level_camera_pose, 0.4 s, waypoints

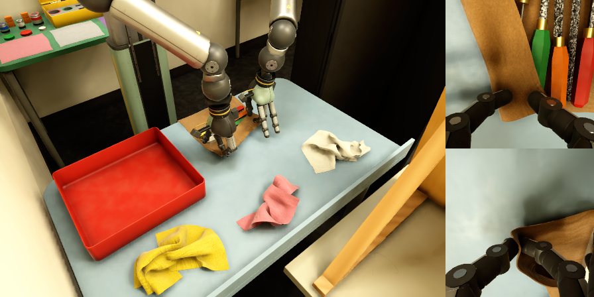R -2 671 668, 9 100 -2, -59 7 80, 0, tips 0 -9 146, 23 84 143, 0 6 148, -23 78 145. L 96 676 841, -17 98 8, -55 -17 82, 14, tips 0 17 145, 23 -101 131, 0 -15 147, -23 -101 130. Base. Camera 714, -1 70 71, 100 2 0
R499668417509600498441507580000t500500500i500500500m500500500r500500500 L524669460483598508445483582014t500500500i500500500m500500500r500500500 B500500500

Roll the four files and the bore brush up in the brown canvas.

Rt500517492i500505496m500473485 L524669460483598508445483582002t500494500i500498498m500508500r500499499
